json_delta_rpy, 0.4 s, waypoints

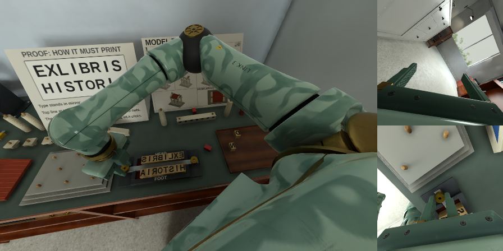R 428 24 834, -1 -2 -100, 65 -76 1, 23. L -117 440 521, -93 37 -8, 21 67 71, 110. Base. Head -38 51. Camera 186 -48 1233, 49 -39 -78, -62 -79 0

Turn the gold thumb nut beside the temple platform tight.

{"right": {"position": {"x": 0.5, "y": 3.6, "z": -1.3}, "rotation": {"roll": 0.5, "pitch": -0.7, "yaw": -56.0}, "grip": 0.00}, "left": {"position": {"x": -0.1, "y": 0.5, "z": -0.2}, "rotation": {"roll": 0.0, "pitch": -0.2, "yaw": -0.1}}, "base": {"forward": 0.1, "left": 0.1, "turn_left": 0.0}, "head": {"pan": 0.9, "tilt": 0.5}}
